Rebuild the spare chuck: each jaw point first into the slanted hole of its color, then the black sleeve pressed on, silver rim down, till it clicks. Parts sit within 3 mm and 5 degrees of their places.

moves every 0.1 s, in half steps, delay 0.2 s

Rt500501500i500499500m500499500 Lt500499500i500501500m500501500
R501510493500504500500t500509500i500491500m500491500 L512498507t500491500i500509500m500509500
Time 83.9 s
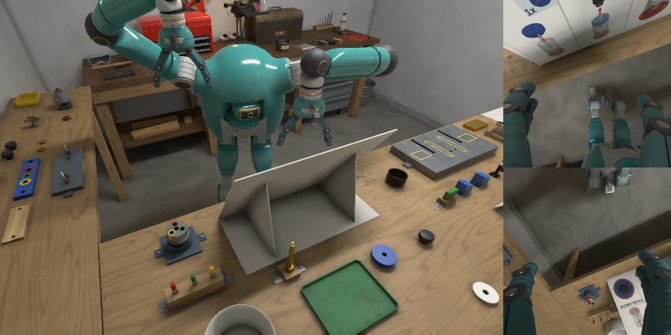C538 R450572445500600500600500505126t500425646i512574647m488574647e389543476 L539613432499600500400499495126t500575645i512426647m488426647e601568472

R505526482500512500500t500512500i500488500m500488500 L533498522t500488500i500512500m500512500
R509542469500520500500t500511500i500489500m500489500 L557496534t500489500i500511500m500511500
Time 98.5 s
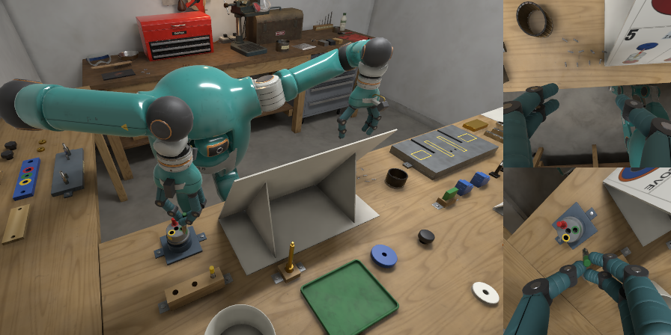C538 R461610356490599503598510486000t500491645i512510647m488502644e394554371 L579609437499600500406499466074t500546645i512455646m488455646e586575507

R493518512t500505498i500492496m500500501
R499508503t500502499i500494497m500503501
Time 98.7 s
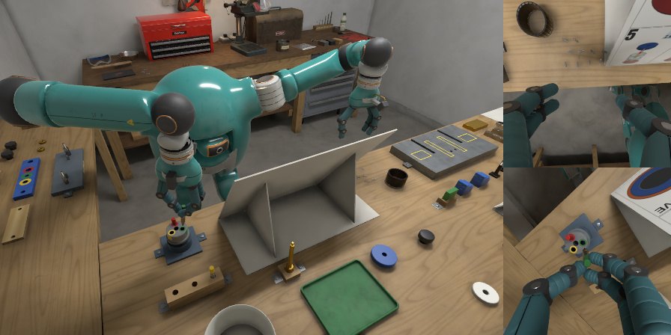C538 R459612360488599504598512487000t500491645i512510647m488502644e393554371 L579608437499600500406499466074t500546645i512455646m488455646e586575507

Ri500493497
hold
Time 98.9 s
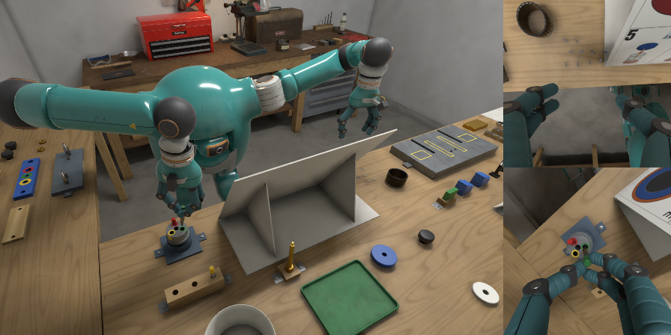C538 R459613360488599504598513487000t500491645i512510647m488502645e393554371 L579608437499600500406499466074t500546645i512455646m488455646e586575507

hold
hold
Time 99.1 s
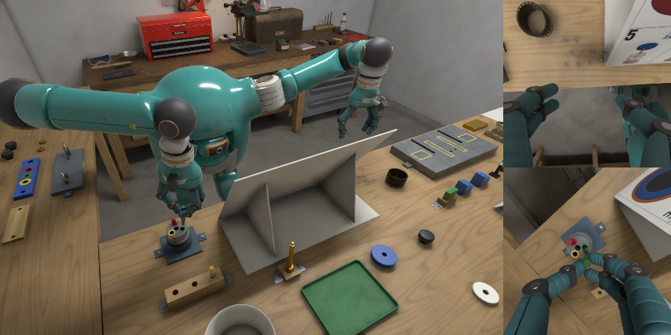C538 R459613360488599504598513487000t500490645i512510647m488504645e393554371 L579608437499600500406499466074t500546645i512455646m488455646e586575507

R499504498501500502500
R499508498500500504500
R501510497498500505500
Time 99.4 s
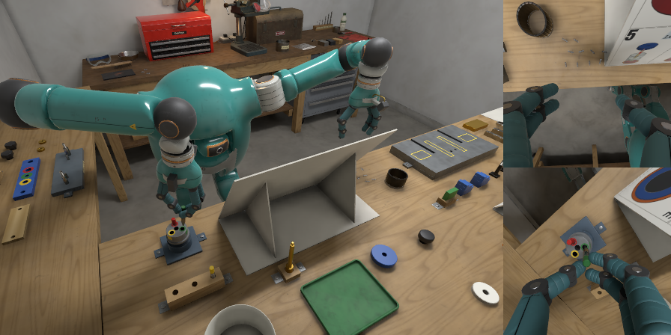C538 R459613360488599504598513487000t500490645i512510647m488504645e394554371 L579608437499600500406499466074t500546645i512455646m488455646e586575507

R499512498498500505500
R497516499500500504500
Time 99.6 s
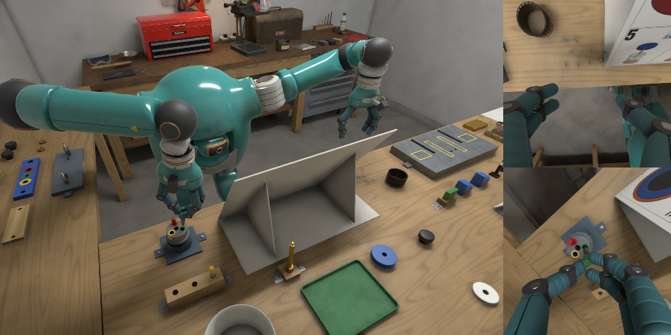C538 R459614360486599504598515487000t500490645i512510647m488504645e395554371 L579608437499600500406499466074t500546645i512455646m488455646e586575507

R496520502
R496524500
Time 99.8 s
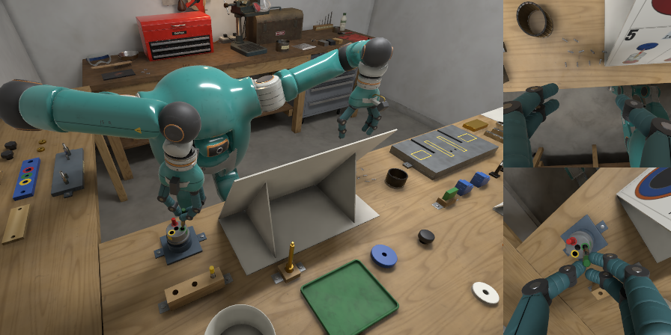C538 R459615360484599504598516487000t500490645i512510647m488504645e395555370 L579608437499600500406499466074t500546645i512455646m488455646e586575507

R493530499
R493534499
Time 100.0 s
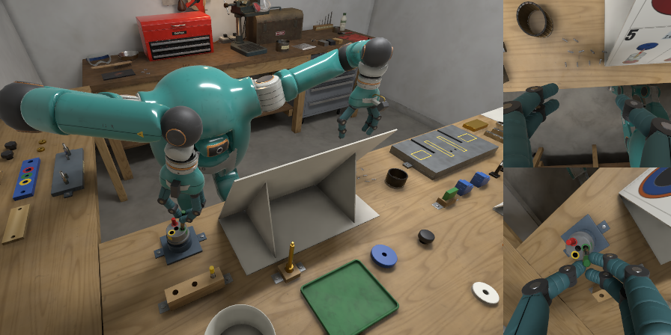C538 R459618360483599504598517487000t500490645i512510647m488504645e395556370 L579608437499600500406499466074t500546645i512455646m488455646e586575507

R494536501
R494534501
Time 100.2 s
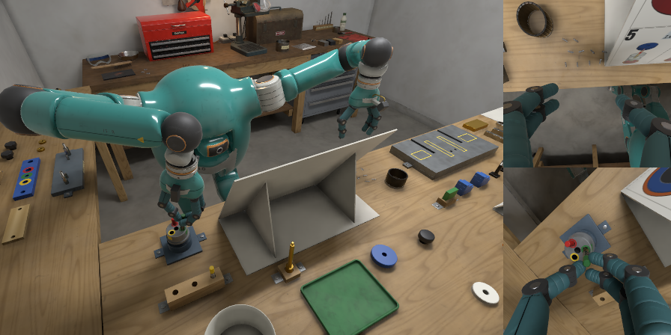C538 R458621360483599504598517487000t500490645i512510647m488504645e394557369 L579608437499600500406499466074t500546645i512455646m488455646e586575507

R494528501498500501500
R496516500e500500500
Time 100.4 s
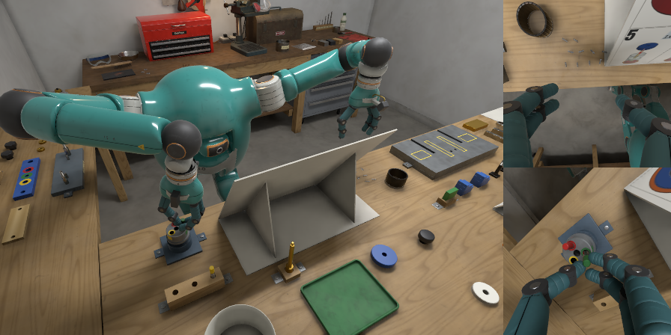C538 R457625360483599504598517487000t500490645i512510647m488504645e394559368 L579608437499600500406499466074t500546645i512455646m488455646e586575507

hold
R500500500
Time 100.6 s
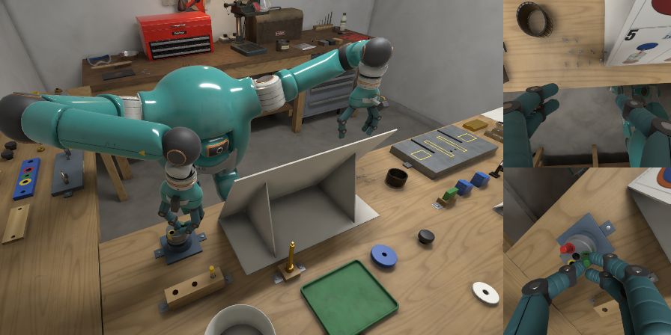C538 R456628360483598504598517487000t500490645i512509647m488504645e394559368 L579608437499600500406499466074t500546645i512455646m488455646e586575507

hold
Rt500503499i500495498
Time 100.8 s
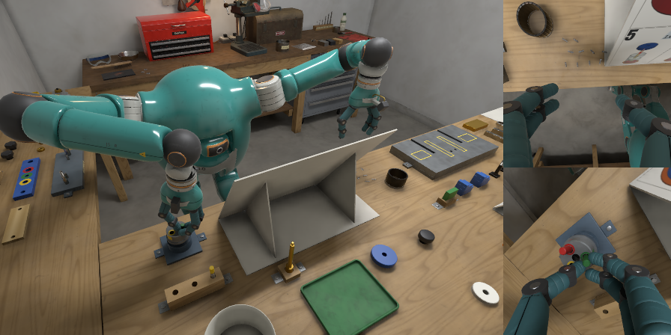C538 R456628360483598503598517487000t500490645i512509647m488504645e394559368 L579608437499600500406499466074t500546645i512455646m488455646e586575507

Rt500501500i500498500
R500498500t500499500i500501500m500501500
Rt500498500i500502500m500503500
